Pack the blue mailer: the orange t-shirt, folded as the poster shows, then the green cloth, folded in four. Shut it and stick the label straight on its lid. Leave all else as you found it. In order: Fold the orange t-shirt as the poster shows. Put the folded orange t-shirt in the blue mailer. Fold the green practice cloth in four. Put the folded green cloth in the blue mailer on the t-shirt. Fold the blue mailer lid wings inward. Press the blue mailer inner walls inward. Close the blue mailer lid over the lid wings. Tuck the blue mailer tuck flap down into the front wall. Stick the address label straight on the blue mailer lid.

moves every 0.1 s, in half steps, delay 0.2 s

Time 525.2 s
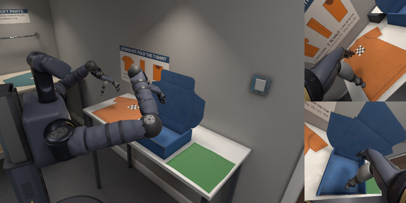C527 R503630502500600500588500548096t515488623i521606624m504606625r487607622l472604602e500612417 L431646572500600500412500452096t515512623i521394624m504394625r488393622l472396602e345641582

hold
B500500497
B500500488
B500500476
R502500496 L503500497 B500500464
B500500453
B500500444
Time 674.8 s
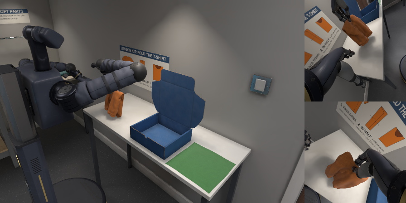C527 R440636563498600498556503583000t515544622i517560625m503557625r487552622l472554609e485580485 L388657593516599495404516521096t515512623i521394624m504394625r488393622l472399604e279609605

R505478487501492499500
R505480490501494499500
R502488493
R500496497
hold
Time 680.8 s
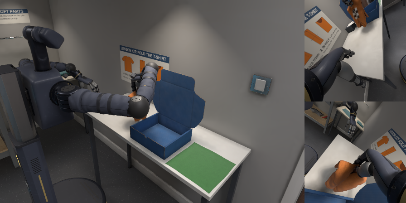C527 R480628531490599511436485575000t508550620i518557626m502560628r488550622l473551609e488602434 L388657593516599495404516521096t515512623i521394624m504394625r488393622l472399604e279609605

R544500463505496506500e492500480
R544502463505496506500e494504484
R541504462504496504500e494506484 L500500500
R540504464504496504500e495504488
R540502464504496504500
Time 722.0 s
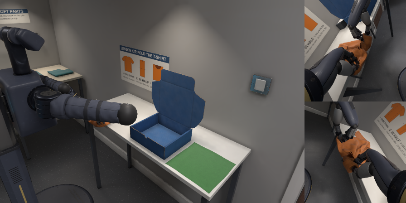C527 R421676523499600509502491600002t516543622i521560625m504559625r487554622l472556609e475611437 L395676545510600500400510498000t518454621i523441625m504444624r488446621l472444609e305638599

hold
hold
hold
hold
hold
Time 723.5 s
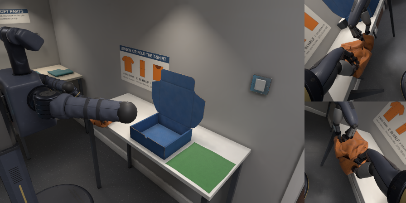C527 R427675529500600509502491600002t516543622i521560625m504559625r487554622l472556609e475609438 L400675551510600500400510498000t518454621i523441625m504444624r488446621l472444609e307636600

R520498519 L519498521
R519498518 L517498519
R518498516 L515498516
R513500515e501490510 L513500515
R509500510 L511500512
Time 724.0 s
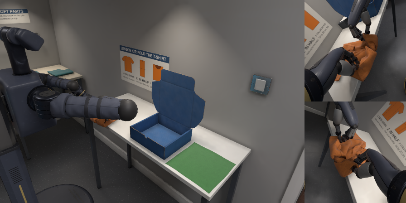C527 R432675534499600509502491600002t516543622i521560625m504559625r487554622l472556609e475607440 L405675556510600500400510499000t518454621i523441625m504444624r488446621l472444609e309635600

R505500506
hold
L500500500
hold
hold
hold
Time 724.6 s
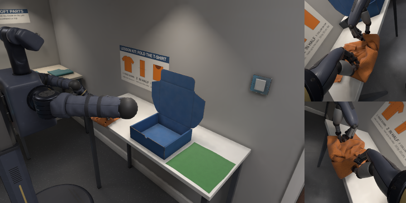C527 R433675536500600510502490600002t516543622i521560625m504559625r487554622l472556609e475606442 L407675558510600500400510499000t518454621i523441625m504444624r488446621l472444609e309634601

R504502504t503522489i500483494m500492497
R507504507t502520491i500485494
R507504507t501514494i499488496m500494498r500501500l500501500
R507504507t500501499i499496498m500498499r500505500l500505500
R507502507t499492502i499500500m500501500r500507500l500506500
R505500506t499489502i500503500m500503500r500507500l500506500
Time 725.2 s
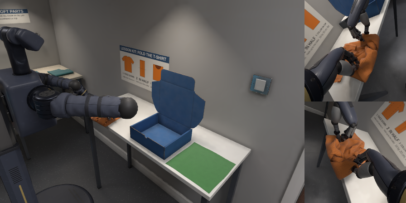C527 R435676537500600509502491600003t516542623i521559625m504559625r487555622l472557609e475606443 L407675558510600500400510498000t518454621i523441625m504444624r488446621l472444609e309634601

R505500506t499489502i500505500m501505500r500506500l500506500
R507500507i500504500
R507498507t500491500i500509500m500509500r500509500l500509500
R505494506t500497500i500503500m500503500r500504500l500504500
R503486503t500494500i500506500m500506500r500507500l500507500
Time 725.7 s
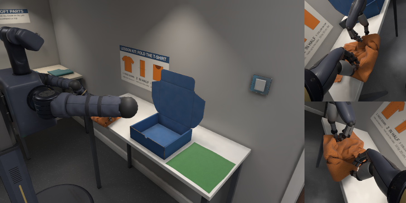C527 R437676539500600510502490600022t515528625i521565625m504565625r487565622l472567609e475606444 L407675558510600500400510498000t518454621i523441625m504444624r488446621l472444609e309634601

R503476500500502500500t500498500m500502500r500503500l500503500
R504468502t500496500i500504500m500504500r500504500l500505500
R507466505499502499500
R508466506499502499500t500497500i500503500m500503500r500503500l500503500
R509468510500502500500t500497500i500503500m500503500r500503500l500503500e498472504
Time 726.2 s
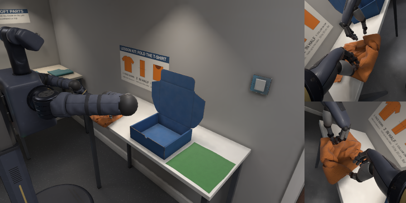C527 R438669540500600509503491600034t515522625i521571625m504571625r487572622l472574610e475602443 L407675558510600500400510498000t518454621i523441625m504444624r488446621l472444609e309634601

R514476512500504500500
R515482513497504500500t501498500i500502500m500502500r500502500
R519488521497506500500
R526490528500508500500t500498500i500501500m500501500l500501500
R530492533500506500500
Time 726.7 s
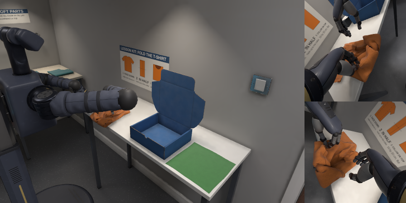C527 R442663544501600508507492599040t515519625i521575625m504575625r487575622l472577610e475597446 L407675558510600500400510498000t518454621i523441625m504444624r488446621l472444609e309634601

R534494537500506500500i500501500m500501500r500501500l500501500
R533496540500508500500t500499500
R533496540499508499500m500501500l500501500
R532498538499506499500e496490531
R528500534500506500500
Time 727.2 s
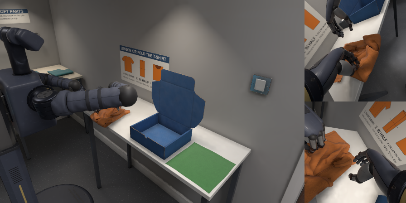C527 R451661554501600507514493599043t515518625i521576625m504576625r487576622l472578610e474596453 L407675558510600500400510498000t518454621i523441625m504444624r488446621l472444609e309634601

R524506532500506500500
R521510532499506501500
R518514529
R517518528499504499500
R516520526499504499500
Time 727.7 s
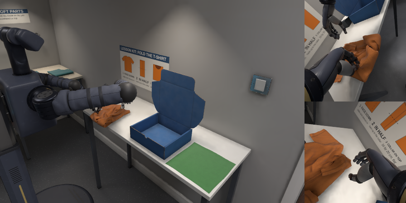C527 R457664563500600506519494598043t515518625i521576625m504576625r487576622l472579610e473596461 L407675558510600500400510498000t518454621i523441625m504444624r488446621l472444609e309634601

R513518523500504500500
R510516520500504500500
R509514516
R502508509
hold
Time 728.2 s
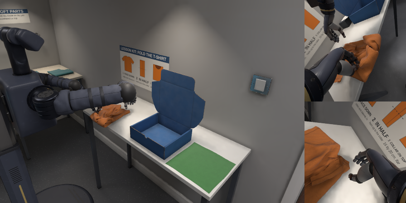C527 R461669570501600505522495597043t515518625i521576625m504576625r487576622l472579610e472600468 L407675558510600500400510498000t518454621i523441625m504444624r488446621l472444609e309634601

hold
hold
hold
R500506503500506500500
R501514504500510500500
R500518506500514500500
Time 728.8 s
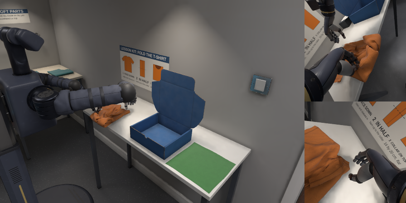C527 R461669570501600505523495597043t515518625i521576625m504576625r487576622l472579610e472600468 L407675558510600500400510498000t518454621i523441625m504444624r488446621l472444609e309634601

R500522506499516501500m500499500e495506515
R498524507497516500500
R501524507497518500500
R500526506497518500500
R500524506499516501500t500501500i500499500r500499500l500499500
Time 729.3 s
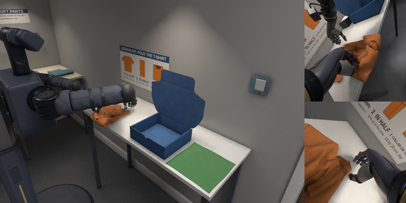C527 R461675572501600503536496593043t515518625i521576625m504576625r487576622l472579610e470603473 L407675558510600500400510498000t518454621i523441625m504444624r488446621l472444609e309635601

R500520506499514501500
R500514506499510499500
R500508503499506499500
R500502500500502500500
hold
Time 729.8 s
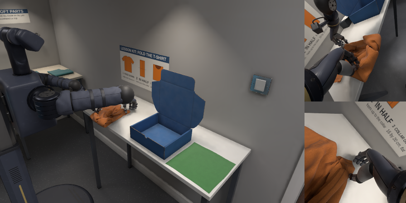C527 R461680573501600501548498588042t515518625i521575625m504575625r487576622l472578610e469606477 L407675558510600500400510498000t518454621i523441625m504444624r488446621l472444609e309634601

hold
hold
R499502501
R499506501
R500510500
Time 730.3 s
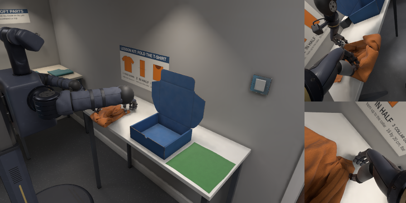C527 R461680573501600502548498587042t515518625i521575625m504575625r487576622l472578610e469606477 L407675558510600500400510498000t518454621i523441625m504444624r488446621l472444609e309634601

R501512499
R500512500
R501514499
R501512499
Rt501500500
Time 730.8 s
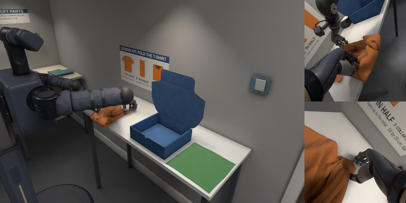C527 R461682573501600502548498588042t514518624i521575625m504575625r487576622l472578610e469608477 L407675558510599500401510498000t518454621i523441625m504444624r488446621l472444609e309634601

R501510499
hold
Rr500497500l500497500
R501508499t501508499i500496500m500498500r500494500l500494500
Rt502516497i500492499m500496499
Rt502523495i500489498m500494499
R501508499t502522494i499489497m500493498r500497500l500497500
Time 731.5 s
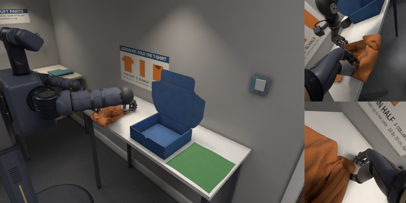C527 R461682573501600501548498588034t515524623i521571625m504574625r487571622l472573610e469608477 L407675558510600500401510498000t518454621i523441625m504444624r488446621l472444609e309635601

Rt501513497i499492498m500494499r500496500l500496500
Rt500502501i500496500m500496500r500495500l500495500
R500506500t499495503i500500501r500495500l501495500
R500508500t499493503r500496500l501496500
R499510499t499493503i500501501m500499501r500496500l500496500
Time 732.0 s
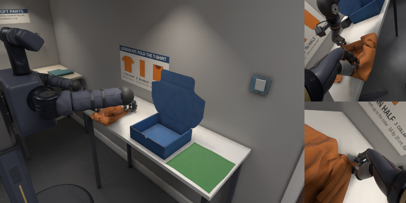C527 R461683573501600502548498587008t517541620i521562623m504566624r487565622l472567610e469608477 L407675558510600500401510498000t518454621i523441625m504444624r488446621l472444609e309634601

Rt499492503
R500512497t499491503i500501501l500498500
Rr500499500
Rt499491503i500502501m500501501r500501500l500501500
Rt499488503i501504501m500503501r500505500l500505500
Rt499487503i501505501r500508500l500508500
Rt499487502i500505500m500504500
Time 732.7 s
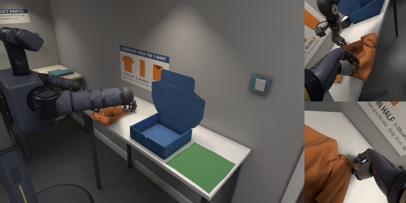C527 R461682574501600502548497587012t516538622i521564625m504565625r487562622l472564610e469608477 L407675558510600500401510498000t518454621i523441625m504444624r488446621l472444609e309635601

R500512497t499486502i500504500
Rt499485503i500503500
Rt499485503i500501500
Rt500492502i500497500m500497500r500498500l500498500
Rt501503500m500498500r500495500l500495500
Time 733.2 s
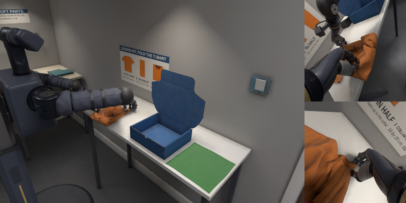C527 R461682574501600502548498587025t515529623i521569625m504569625r487569622l472571610e469608477 L407675558510600500401510498000t518454621i523441625m504444624r488446621l472444609e309635601

Rt502514496i500492498m500496498
Rt502522493i500489497m500495498
R501512499t502521493i499489497m500494498r500498500l500498500 L501500501
Rt502517494i499490497m500494499r500498500l500498500
Rt502516493i499490497m500494499r500497500l500497500
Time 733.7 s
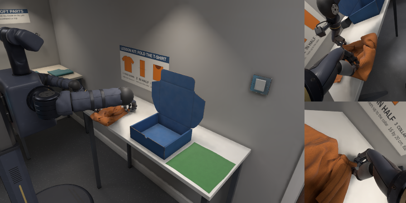C527 R461683573501600502548498588003t516544619i521560623m504563623r487564622l472566610e469608477 L407675558510600500401510499000t518454621i523441625m504444624r488446621l472444609e309635601

Rt502516492i500488496m500495499r500497500l500497500
Rt503517492i500487496m500496499r500497500l500497500
Rt503518491i499485495m500496499r500497500l500497500
R500510500t503518491
Rt503519491i499484495m500497500r500498500l500498500
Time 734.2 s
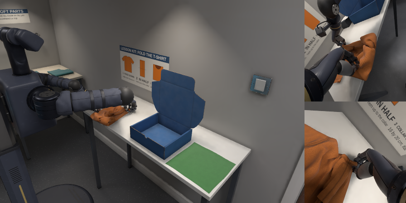C527 R461683573501600502548497587000t516546620i521561624m504556622r487559622l472561610e469608477 L407675558510600500401510499000t518454621i523441625m504444624r488446621l472444609e309634601

R501510499t503520490m500497499r500498500
Ri500483494l500498500
R501510499t503521489i499482494m501497499r500498500l500498500
R500508500
hold
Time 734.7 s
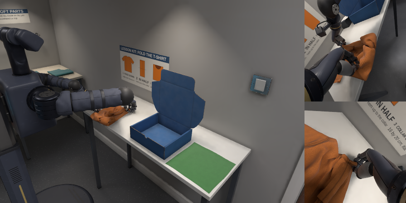C527 R461682573501600503548497587000t516546620i522561625m504553622r487556622l472558610e469608476 L407675558510600500401510499000t518454621i523441625m504444624r488446621l472444609e309634601

Rt503522489i499481493m500497499r500498500l500499500
hold
Rl500498500
R500510500t503523488i498480493m500497499
Rr500499500
hold
Rt504524487i500479492m500497499l501499500
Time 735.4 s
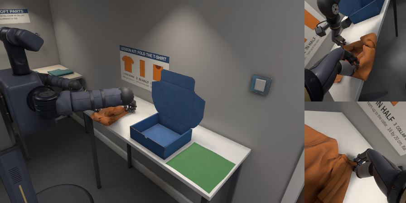C527 R461682573501600503548497588000t515546621i520561626m504551622r487554622l472556610e469608477 L407675558510600500401510498000t518454621i523441625m504444624r488446621l472444609e309634601

R504510499r500499500
R504504502
R503498503l500499500 L500502500500500497500
R506490503r500499500 L499502499
R508484503m500498499 L500502497500498497500
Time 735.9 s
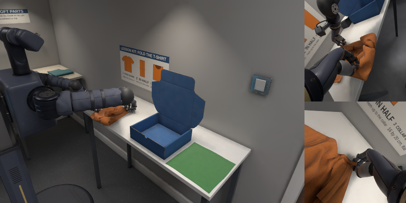C527 R462682573501600502548498587000t516549620i525560626m504550622r487553622l473555610e469608477 L407675558511599500401511499000t518454621i523441625m504444624r488446621l472444609e309635601

R513486505 L499502496500498497500
R514490506 L499502496499498496500
R515492508501502499500l500499500 L500502497500498494500
R518494508503504497500 L499502496502498496500
R524496508504504499500 L499502496502498496500
